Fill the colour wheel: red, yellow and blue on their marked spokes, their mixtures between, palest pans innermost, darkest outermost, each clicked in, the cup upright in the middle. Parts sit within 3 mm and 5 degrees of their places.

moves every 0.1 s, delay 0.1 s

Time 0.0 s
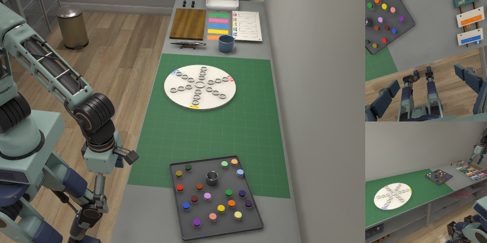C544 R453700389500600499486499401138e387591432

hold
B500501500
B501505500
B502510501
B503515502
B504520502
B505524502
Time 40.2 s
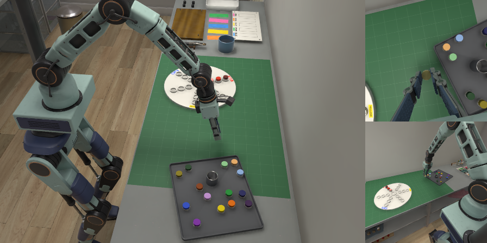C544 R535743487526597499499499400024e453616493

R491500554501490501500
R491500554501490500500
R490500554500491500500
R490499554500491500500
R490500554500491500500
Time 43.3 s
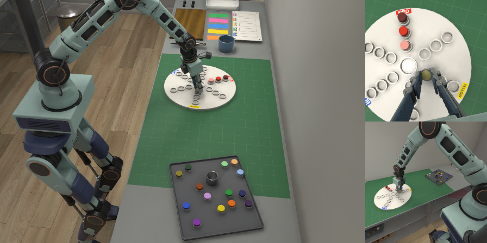C544 R521755572523597512547500412024e452625533

hold
R499505500
R499501500499500501511
R499500500
R499500499500500500500
hold
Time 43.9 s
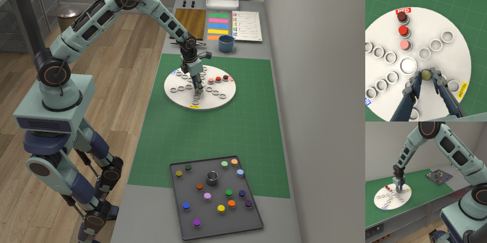C544 R520756572522597512547500412031e452625533

R501498500
R500491500
R500482496
R502480483500502500500
R504482468499504501500
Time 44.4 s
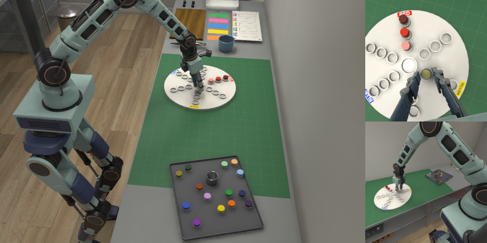C544 R520751572523597512547500412036e450622532

R505489456499506502500
R505495449499506502500
R505498446499506502500
R505500445499507502500
R505500446499507502500
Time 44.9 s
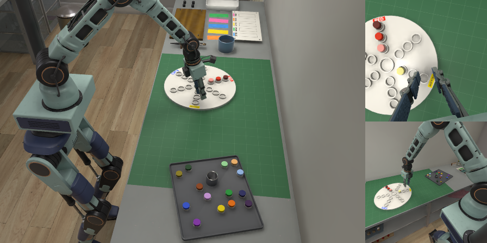C544 R523746548521597508538500407036e450616519

R506500447499507502500
R506500446499507502500
R505501446499507502500
R505500446499507502500
R505500446499506502500
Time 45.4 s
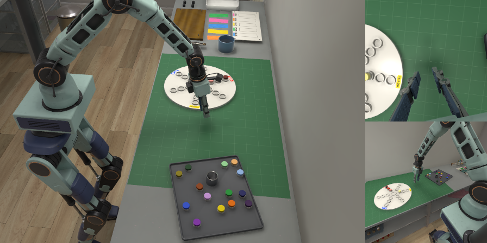C544 R525746518519598505525500403036e451615505

R506500447499506502500
R506501447500507502500
R505501445500507502500
R505500445499507502500
R506500447499507502500
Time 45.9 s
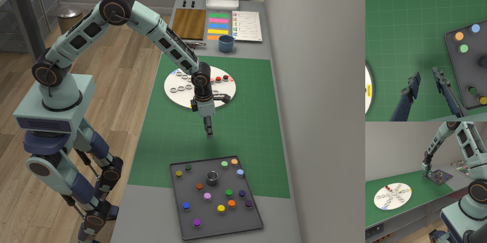C544 R528746488515599502513500401036e453617491

R506500447499507502500
R505500446500507502500
R505500446500507501500
R505500447499506501500
R506500446499506502500
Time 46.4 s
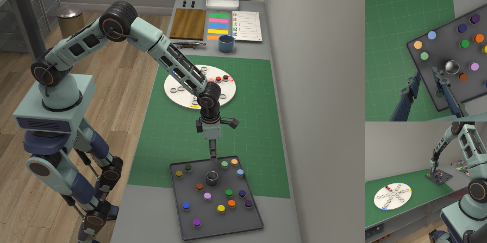C544 R530746458511599500499500400036e455624478

R506500445500507502500
R505501446500507502500
R505501446500507501500
R506502448500506501500
R505505455499506501500
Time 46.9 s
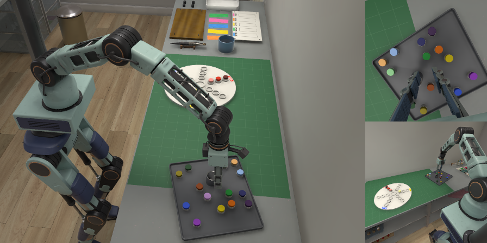C544 R533746428507600499487500401036e458636464

R504508464499505501500
R503509476
R501509487500501500500
R500505496
hold
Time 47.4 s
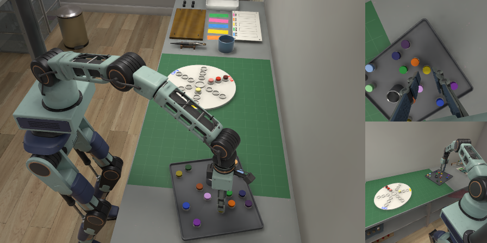C544 R534750411505600499480500402036e461651456

hold
R501500500
hold
hold
R500510501
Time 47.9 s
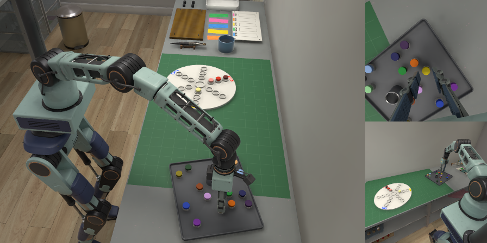C544 R535750411505600499480500402036e461651456

R500519501
R500519500
R500512500500500500482
R500507500
R500503500
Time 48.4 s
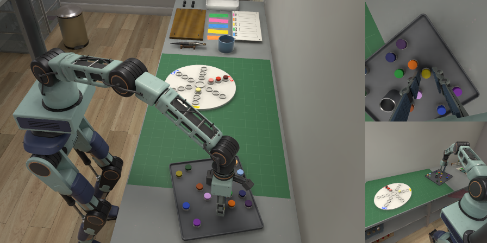C544 R534757411505600499480500402035e462655455

R500501500
hold
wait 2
R500501500500500500490
hold
hold
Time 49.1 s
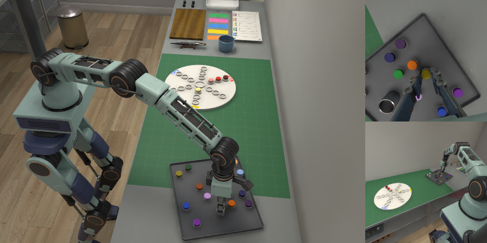C544 R535758411505600499480500402025e462656455

R500492500
R500482501
R499470507500499500500
R498468517500497500500
R497474533500494500500
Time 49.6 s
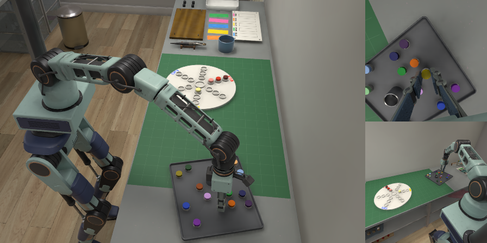C544 R534751412505600499480500402024e461650457

R495485546500492501500
R494494552500491501500
R494498553500490501500
R494499553500490500500
R494500553501490500500
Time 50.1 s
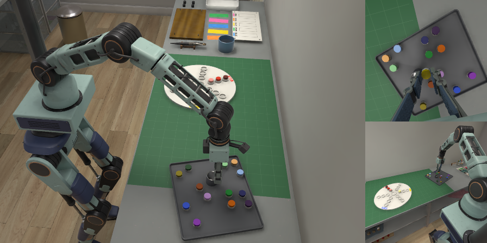C544 R532743436505600499495499400024e458632469

R494500552501490501500
R494500552500490501500
R494500553500491500500
R494500553501491500500
R494500552501490501500
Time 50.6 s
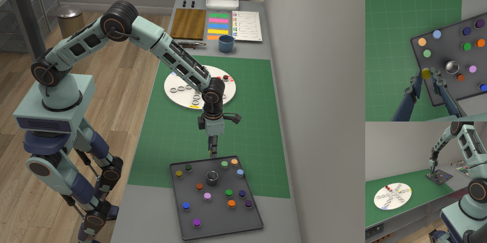C544 R529743465506600500514499401024e455622481

R494500552500490501500
R494499553500490500500
R494499553501490500500
R494500552501491500500
R494500553500491500500
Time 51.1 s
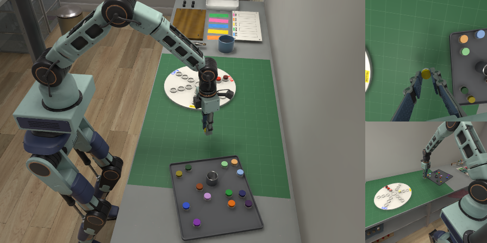C544 R526743494505600501532499405024e454618493

R494500553500490500500
R494500553500490500500
R494500552501490500500
R494500553501490500500
R494500552500491500500
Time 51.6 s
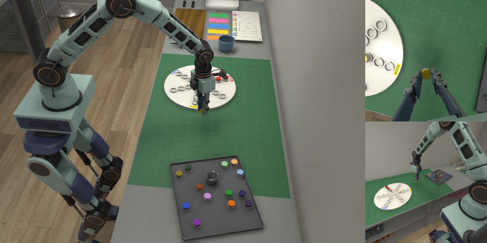C544 R523743523505600502549499413024e454617506

R494500552500491500500
R494501552500490500500
R495502550501490500500
R495506544501492500500
R496510535500494500500
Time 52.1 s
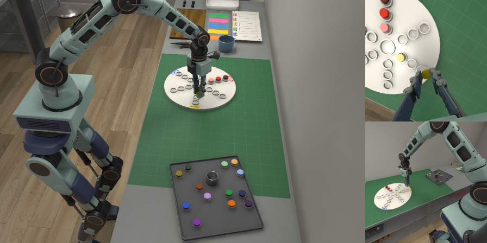C544 R520744552504600503564499423024e454621519

R497512521500496500500
R499510510
R500506503
hold
hold
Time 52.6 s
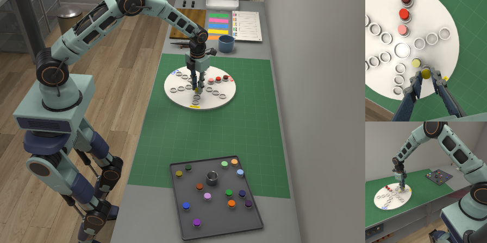C544 R519749563504600503569500428024e456626525

hold
R499507499
R498514498
R499515498
R500510499
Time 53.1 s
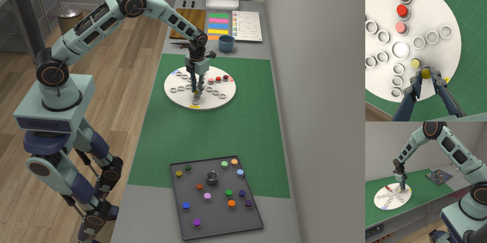C544 R519753562504600503569500428024e457627525

R500508500
R500508500
R499508499
R499508499
R499509499
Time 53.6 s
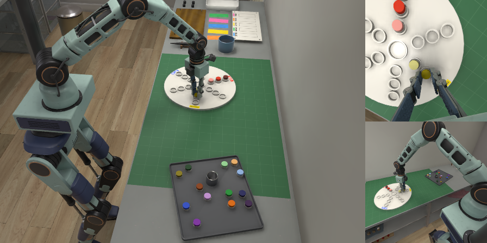C544 R519756562504600503569499428024e459629526

hold
hold
R499504499
R499501499500500500511
R499500499
hold
